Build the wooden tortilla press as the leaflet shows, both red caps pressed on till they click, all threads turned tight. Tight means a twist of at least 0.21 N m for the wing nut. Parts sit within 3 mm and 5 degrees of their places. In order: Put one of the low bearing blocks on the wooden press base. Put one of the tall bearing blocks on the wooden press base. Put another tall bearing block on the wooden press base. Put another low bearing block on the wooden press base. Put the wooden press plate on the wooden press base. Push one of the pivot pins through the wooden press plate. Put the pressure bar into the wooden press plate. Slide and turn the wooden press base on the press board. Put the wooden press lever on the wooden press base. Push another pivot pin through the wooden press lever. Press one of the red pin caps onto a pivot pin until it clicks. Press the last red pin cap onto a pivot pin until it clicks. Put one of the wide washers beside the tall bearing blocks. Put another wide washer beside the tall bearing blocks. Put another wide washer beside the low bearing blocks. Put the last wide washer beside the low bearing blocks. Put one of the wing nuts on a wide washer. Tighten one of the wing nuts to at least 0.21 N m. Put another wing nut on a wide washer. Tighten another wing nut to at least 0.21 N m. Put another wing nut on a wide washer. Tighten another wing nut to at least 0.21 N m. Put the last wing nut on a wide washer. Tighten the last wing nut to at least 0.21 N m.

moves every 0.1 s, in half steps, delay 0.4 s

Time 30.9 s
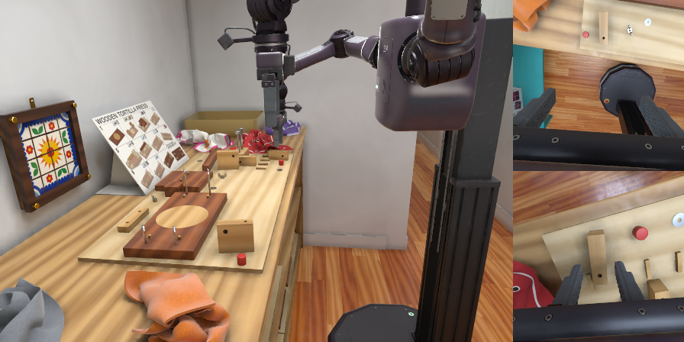C518 R516595613500600500466500406042e583499627 L506534431500600500510500600110e571456394

R504496498
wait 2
R502500497
R501514498e496510500
R501528498e493520500
R500542500
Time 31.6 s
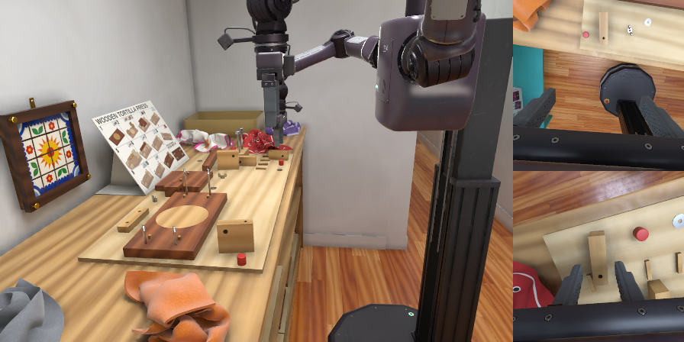C518 R516595613500600500467500406042e584499627 L506534431500600500510500600110e571456394

R500548500
R501540498
R501526498e495518501
Re499514502
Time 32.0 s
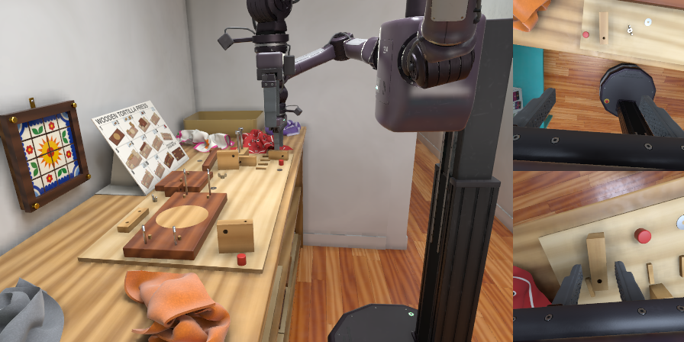C518 R516599613500600500467500406042e583501627 L506534431500600500510500600110e572456394

R504502500
hold
R501498498499500502460
R501498498499500502460
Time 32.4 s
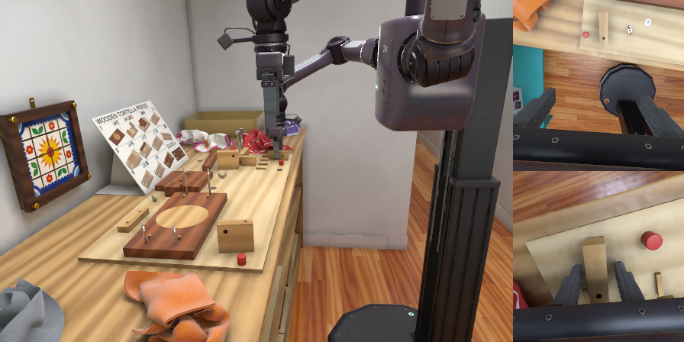C518 R516608613500600500466500406042e581504627 L506534431500600500510500600110e571456394

R501498498500500500460
hold
hold
R503498499500500500472
